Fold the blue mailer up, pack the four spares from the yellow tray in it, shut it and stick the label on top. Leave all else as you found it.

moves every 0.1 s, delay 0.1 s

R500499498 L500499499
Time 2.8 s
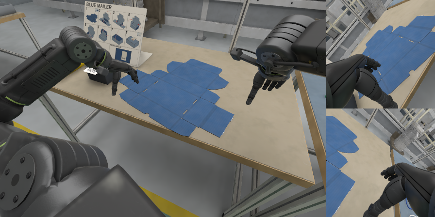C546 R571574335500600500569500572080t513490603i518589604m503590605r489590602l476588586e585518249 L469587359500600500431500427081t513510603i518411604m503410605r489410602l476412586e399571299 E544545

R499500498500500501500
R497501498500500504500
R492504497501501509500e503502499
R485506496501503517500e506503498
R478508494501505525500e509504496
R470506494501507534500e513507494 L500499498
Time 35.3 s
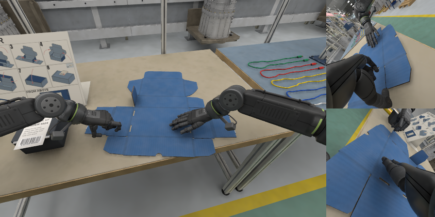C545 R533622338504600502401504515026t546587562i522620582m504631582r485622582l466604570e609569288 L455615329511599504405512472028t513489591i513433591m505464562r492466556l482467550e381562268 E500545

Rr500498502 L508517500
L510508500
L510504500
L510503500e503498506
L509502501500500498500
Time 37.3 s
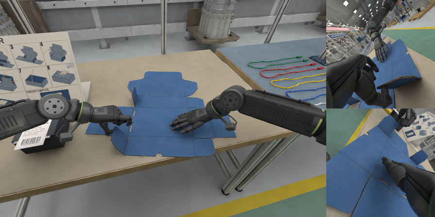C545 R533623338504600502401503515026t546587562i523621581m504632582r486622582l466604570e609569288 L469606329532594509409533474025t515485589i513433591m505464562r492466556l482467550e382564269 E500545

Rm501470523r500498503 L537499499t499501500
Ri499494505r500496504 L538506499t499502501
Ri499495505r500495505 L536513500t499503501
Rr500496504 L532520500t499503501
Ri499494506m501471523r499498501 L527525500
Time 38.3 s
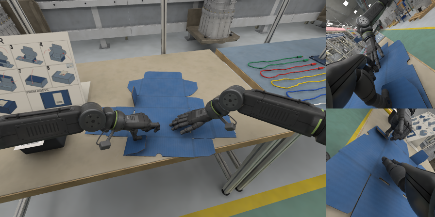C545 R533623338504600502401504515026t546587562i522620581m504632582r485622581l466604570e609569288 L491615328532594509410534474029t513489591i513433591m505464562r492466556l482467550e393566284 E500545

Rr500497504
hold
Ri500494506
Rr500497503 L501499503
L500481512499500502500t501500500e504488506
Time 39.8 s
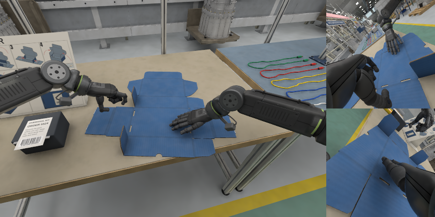C545 R533623338504600502401504515026t546587562i523621581m504632582r485622582l466604570e609569288 L458598347523597499408522466029t513489591i513433591m505464562r492466556l482467550e389559280 E500545

Rr500494506 L427516523492497505500e502500503
Rr500497503 L443534518492498508500
L462551512493499510500
Rm501471523 L481559507495500510500
Rr500497502 L493557504497500508500
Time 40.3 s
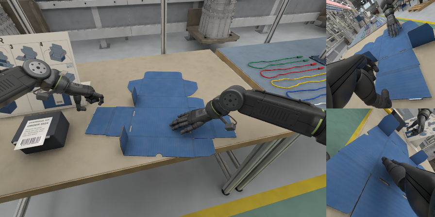C545 R533622338504600502401504515026t546587562i523620581m504631582r485621583l466604570e609569288 L435608354516598489408511462029t513489591i513433591m505464562r492466556l482467550e389561280 E500545

Rr500497501 L501542502
L506525500
Rr500495503 L509512500
Rr500498501 L510505500
Rr499500499 L510504500
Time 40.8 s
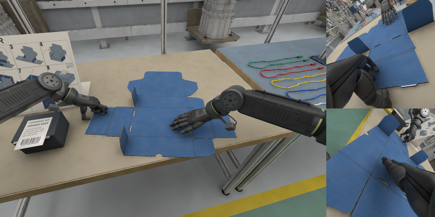C545 R533623338504600502401504515026t546587562i523620581m504632582r485621581l466604570e609569288 L435621354511599487408505462029t513489590i513433591m505464562r492466556l482467550e392566283 E500545

Rr500498503 L509503500500500499500
Rr500501500 L507502501502500495500t501499500
Rr500497504 L505500501504499489500
Rr500498502 L504497501505498485500
L504494501506497484500
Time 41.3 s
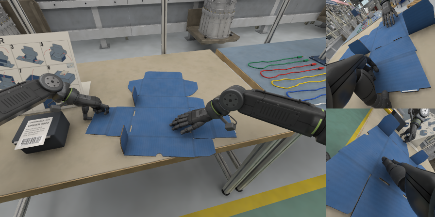C545 R533622338504600502401504515026t546587562i522620581m503632582r485621581l466604570e609569288 L437620354516598490408511462031t511491591i513433591m505464562r492466556l482467550e392567283 E500545

Rr500497503 L505488501505497486500t503496499
Rr500499502 L507482501504498490500t503495499e494498493
L510477500t503494498e495492495
Rr500498503 L515476500t504493497
Rr501497504 L521477500500500498500
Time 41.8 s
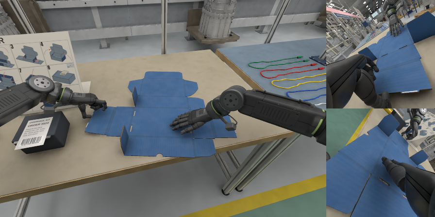C545 R534623338504600502401504515026t546587562i522620581m504632582r485622581l466604570e610569288 L438614354530595496412526461032t511492592i513433591m505464562r492466556l482467550e390568279 E500545

Rr501496504 L525478500t505492497
Rm502470523r501497504 L531481500t504492497
L536485500t505493497
Rr501498503 L541492500t504494498
Rr501498502 L543498500
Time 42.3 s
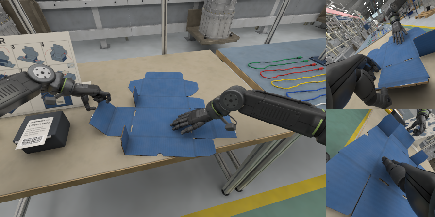C545 R534623338504600502401504516025t546587562i522620582m503631583r485621583l466604570e610569288 L446604355530595496412526461024t514484589i513433591m505464562r492466556l482467550e389564280 E500545

Ri500495505r501496504 L544505501t501502500
Ri500495506r501496504 L542506501t500504501e509500511
Rm501471523r500497503 L540508499t499504501r500500499
Ri499495506 L539514499t499504501
Ri499496505 L534520499t499503501
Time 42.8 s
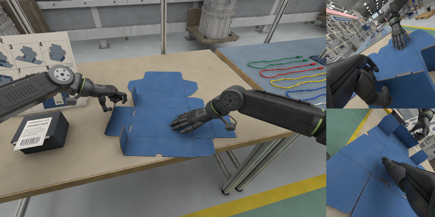C545 R533622338504600502401504515026t546587562i523621581m504631582r486622582l466604570e609569288 L461605354531595496412527461025t515486590i513433591m505464562r492466556l482467550e392564283 E500545

Ri499495506 L530525500t499503500
Ri499495505 L523528500t499502500
L517527500
Ri499494506 L510521500t499501500
Ri499496505
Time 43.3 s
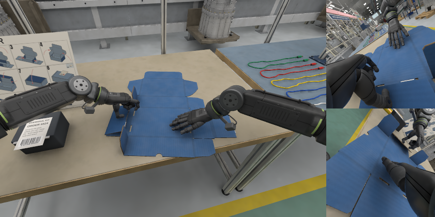C545 R533623338504600502401503515026t546587562i522620582m504631582r485622582l466604570e609569288 L471614353531595496412527461029t513489590i513433591m505464562r492466555l482467550e396568287 E500545

Rm501471523
Ri499496504
hold
Ri500496504
L500498501
Ri500496503 L498478501
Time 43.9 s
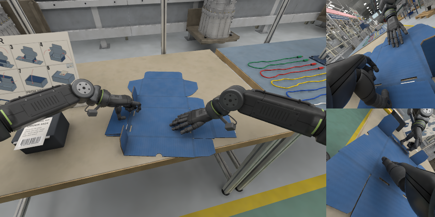C545 R533623338504600502401503515026t546587562i522620582m504631582r485622582l466604570e609569288 L471616353531595496412527461029t513490591i513433591m505464562r492466555l482467550e397569288 E500545

Ri500496503 L497455500500500500500e494475499
Ri500497502 L495440495501504505500t501499500
Ri500497501 L494437488501508512500
Ri500498501 L494450479502514520500
Ri500498500 L493464472503518526500
